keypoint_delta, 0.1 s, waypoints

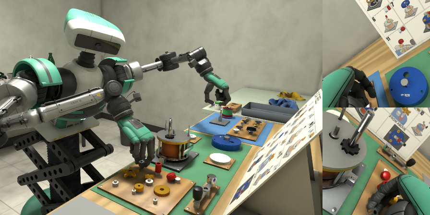R -42 333 638, -1 100 0, 85 1 -52, 7, tips 15 36 124, 24 58 125, 7 58 126, -10 40 65, -22 39 59. L 236 223 932, 1 100 0, -90 1 44, 9, tips 18 -30 106, 18 -65 108, 7 -44 74, -10 -40 66, -21 -39 59. Base. Camera 356, 1 25 97, 100 -5 0

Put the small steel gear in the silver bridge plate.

R500500499506500497493500504t501509497i499496499m499494498r500500497l501500497 L501500500495499501503499498t500500500i500500500m500500500r500500500l500500499 B499500500
